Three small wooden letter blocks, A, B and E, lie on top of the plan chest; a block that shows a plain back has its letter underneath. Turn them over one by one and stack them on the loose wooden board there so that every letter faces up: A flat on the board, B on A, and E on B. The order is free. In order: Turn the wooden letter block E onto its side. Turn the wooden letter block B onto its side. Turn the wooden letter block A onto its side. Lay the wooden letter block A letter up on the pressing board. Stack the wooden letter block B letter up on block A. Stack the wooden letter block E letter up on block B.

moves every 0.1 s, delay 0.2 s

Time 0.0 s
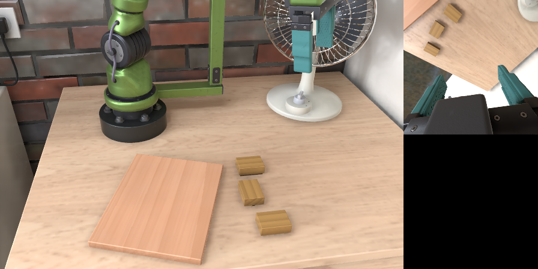C534 R547564406516599501554490583094e475505450

hold
R499503499499497501500
R498507497498493502500
R497514493497486504500
R495520490495479506500
R494523488493475508500
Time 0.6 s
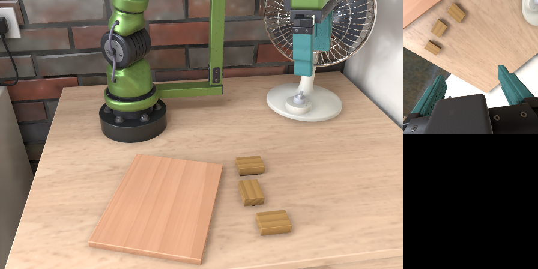C534 R546567404512599500544494589094e476506449

R493525487493473508484
R493525487493473508500
R493525487493474508500
R494525488493474508500
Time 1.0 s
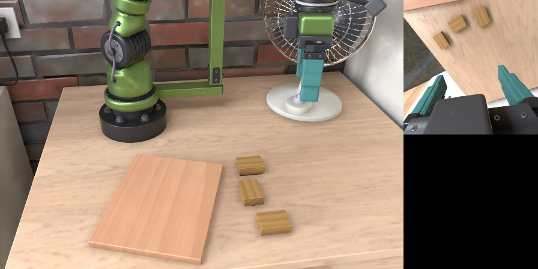C534 R543579398500600491500509600094e480507447

R494525488493473508500
R493524488493473508500
R493524487493474507500
R494525487493474507500
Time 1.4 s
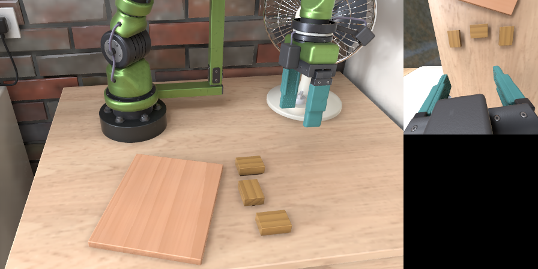C534 R540589393494598481464516592078e482509445

R494525488493473508500
R493525488493473508500
R493524487493474508500
R494524487493474508500
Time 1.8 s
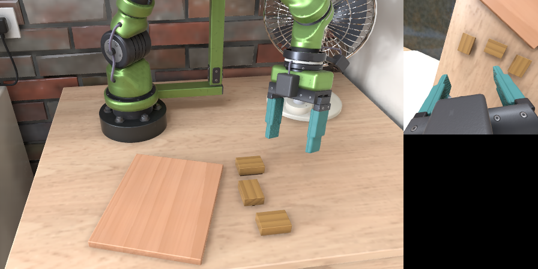C534 R538600388494595468428518567078e484510444

R494525488494474508500
R493525488494474508500
R493524487493474507500
R494524488493474507500
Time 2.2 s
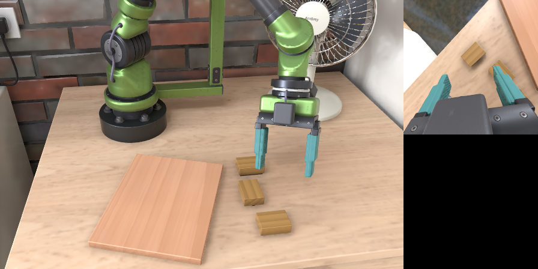C534 R535611382497590457406512531078e486511441

R494524489493474508500
R494520490494478506500
R496514493496484504500
R498508497498491503500
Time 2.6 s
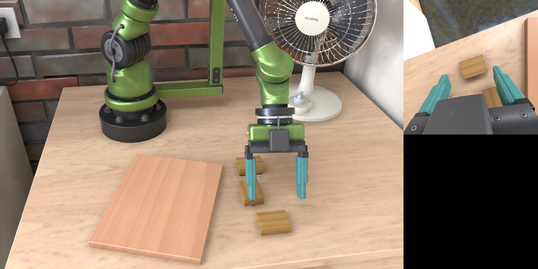C534 R532622376507585448400502490078e490514440

R499503498
hold
hold
R500501500
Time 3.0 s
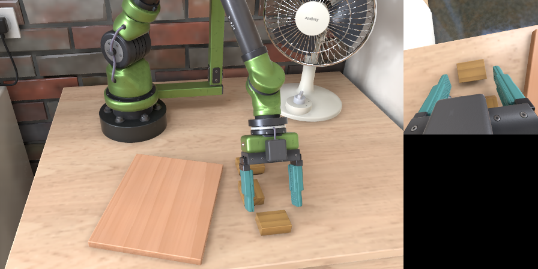C534 R531624376508585448401500485078e492514440

R500505497
R500510495
R500513494
R501513494500500499460
R501510495500500499460
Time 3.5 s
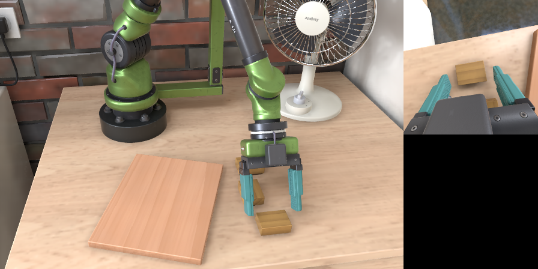C534 R531627374508585448401500485078e495517438

R501506498500500500460
R500502499500500500460
R500500499500500500460
R499500499500500500490
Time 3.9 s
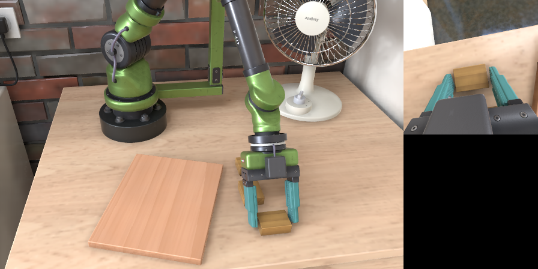C534 R532631373508585448401500485056e497519437

R500500500500500500490
R500500500500500500490
hold
hold
hold
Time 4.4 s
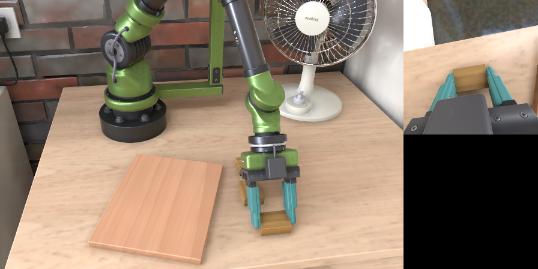C534 R532631372508585448401500485055e497519437

hold
R500496500
R500491500500500501500
R501488501502497503500
R502486503504494507500
R503488505508489513500
R505491507511485517500
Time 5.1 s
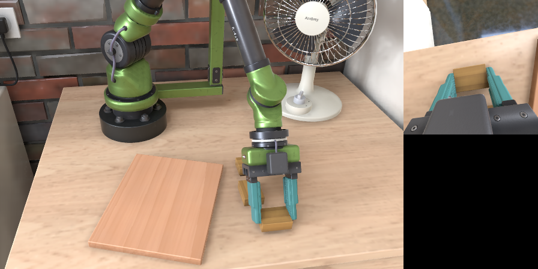C534 R532626373506587451402496481055e492516435

R506493508513482519500
R506494508513481520500
R505495508513481521500
R505496508513482521500
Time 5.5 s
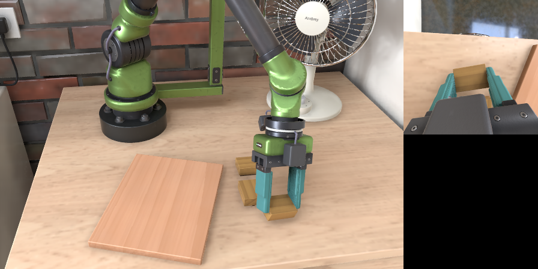C534 R534622376493593465412478458055e489519428

R506497508513482520500
R506498508512482520500
R505499508512482521500
R505500507513482521500
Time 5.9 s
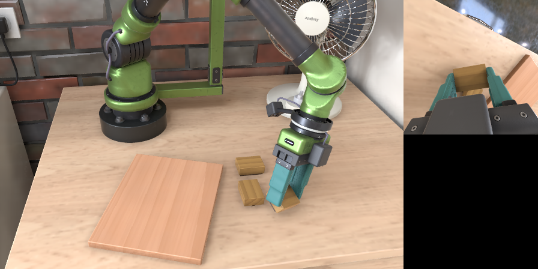C534 R537621380469593480440464428055e497526423

R505501508513482520500
R505502508513482520500
R505503508513481520500
R505504508512482520500
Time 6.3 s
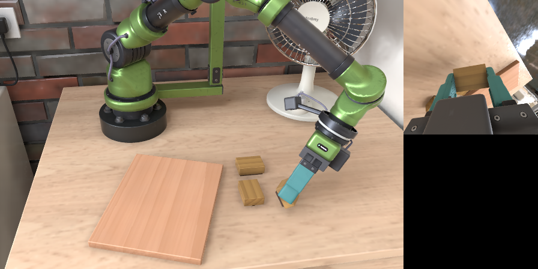C534 R540621383446583486474467409055e509538423

R505505508512482520500e524534507
R505507508513482520500
R505508508512482520500
R505508507511484518500
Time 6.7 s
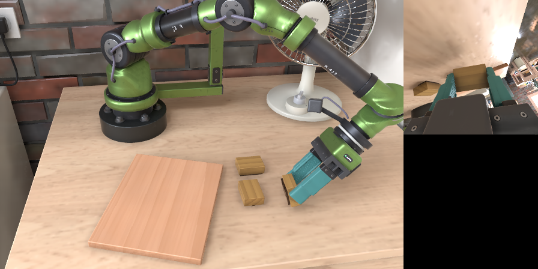C534 R542623386429569483504481402055e519553426

R504509505508489513500
R502511502505494507500
R500510501
R500506500
